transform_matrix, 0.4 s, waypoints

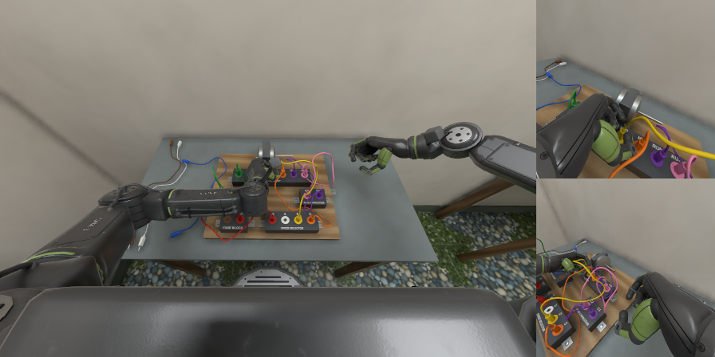R 429 -263 152, -25 54 -80, 91 40 -1, 12, tips 17 28 106, 17 66 108, 6 44 74, -10 41 66, -21 39 60. L 480 -18 74, 50 -58 -64, -76 -66 -1, 12, tips 18 -28 107, 17 -66 108, 7 -44 74, -10 -41 66, -21 -39 60. Base. Head 0 56. Camera 93 -2 588, 56 0 -83, 0 -100 0
right matrix: -0.320 0.915 -0.246 0.429 0.736 0.404 0.544 -0.263 0.597 -0.007 -0.802 0.152; gripper: 0.012; thumb: 0.017 0.028 0.106; index: 0.017 0.066 0.108; middle: 0.006 0.044 0.074; ring: -0.010 0.041 0.066; little: -0.021 0.039 0.060
left matrix: 0.417 -0.756 0.505 0.480 -0.489 -0.655 -0.576 -0.018 0.766 -0.007 -0.643 0.074; gripper: 0.012; thumb: 0.018 -0.028 0.107; index: 0.017 -0.066 0.108; middle: 0.007 -0.044 0.074; ring: -0.010 -0.041 0.066; little: -0.021 -0.039 0.060
base: 0.000 0.000 0.000
head: 0.002 0.979

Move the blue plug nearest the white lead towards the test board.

right matrix: -0.321 0.915 -0.246 0.429 0.736 0.404 0.544 -0.263 0.597 -0.007 -0.802 0.152; thumb: 0.017 0.028 0.107; little: -0.021 0.039 0.059
left matrix: 0.398 -0.892 0.215 0.466 -0.783 -0.452 -0.427 0.048 0.478 0.002 -0.878 0.208; thumb: 0.018 -0.027 0.107
head: 0.002 0.976
